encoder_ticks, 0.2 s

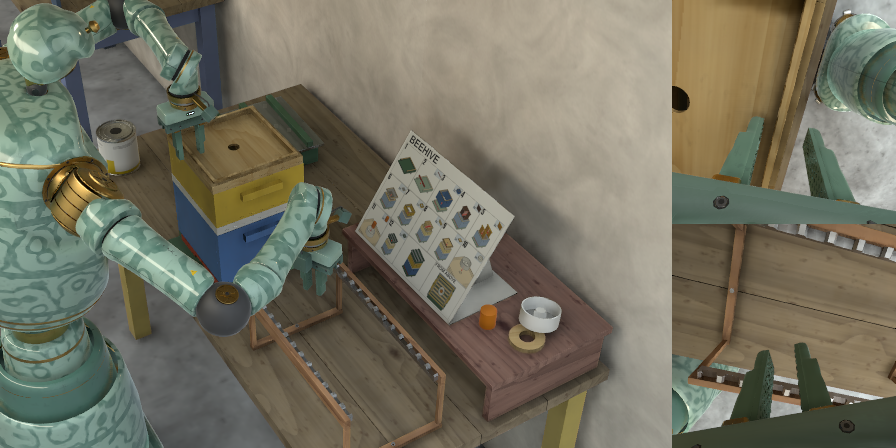R joints 58 65 -49 108 111 -114 47, 467 -367 221, 5 2 -100, 45 -89 1, 20. L joints 108 20 -90 115 133 -109 40, 392 32 332, 0 0 -100, -100 0 0, 37. Torso joints 272. Base. Camera -294 -1726 1664, 39 66 -64, 86 -51 0
2703,2792,1487,3279,3313,755,2578,20,3277,2277,1029,3352,3557,809,2499,37,272,0,0,2048

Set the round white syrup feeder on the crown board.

2617,2893,1550,3274,3255,912,2477,20,3310,2278,1037,3343,3599,799,2496,37,272,0,0,2048
